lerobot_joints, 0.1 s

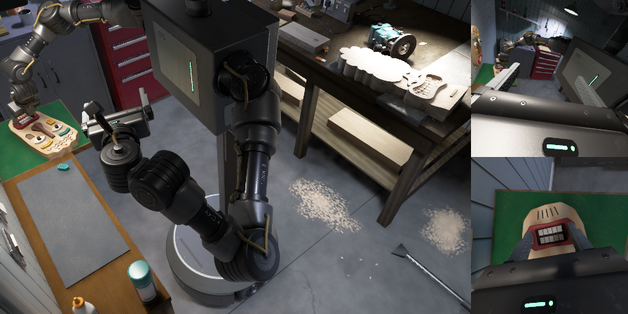R joints 69 58 -104 71 -51 -31 -5, 519 -641 59, 20 -48 -85, -95 -32 -5, 69. L joints 55 47 -21 126 -50 47 -83, 354 136 549, -35 -94 -7, -93 34 12, 110. Torso joints 816. Base. Camera 534 790 1056, -42 -53 -74, -79 61 0
{"right_j1.pos": 69.3, "right_j2.pos": 58.1, "right_j3.pos": -103.9, "right_j4.pos": 71.0, "right_j5.pos": -51.4, "right_j6.pos": -31.2, "right_j7.pos": -5.4, "right_grip.pos": 62, "left_j1.pos": 55.4, "left_j2.pos": 46.6, "left_j3.pos": -21.3, "left_j4.pos": 126.2, "left_j5.pos": -49.6, "left_j6.pos": 46.6, "left_j7.pos": -82.9, "left_grip.pos": 100, "t1.pos": 816.3, "forward.pos": 0.0, "left.pos": 0.0, "turn_left.pos": 0.0}

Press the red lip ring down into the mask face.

{"right_j1.pos": 67.9, "right_j2.pos": 55.0, "right_j3.pos": -104.7, "right_j4.pos": 65.3, "right_j5.pos": -51.5, "right_j6.pos": -28.0, "right_j7.pos": -7.7, "right_grip.pos": 63, "left_j1.pos": 55.4, "left_j2.pos": 46.6, "left_j3.pos": -21.3, "left_j4.pos": 126.2, "left_j5.pos": -49.6, "left_j6.pos": 46.6, "left_j7.pos": -82.9, "left_grip.pos": 100, "t1.pos": 815.0, "forward.pos": 0.0, "left.pos": 0.0, "turn_left.pos": 0.0}
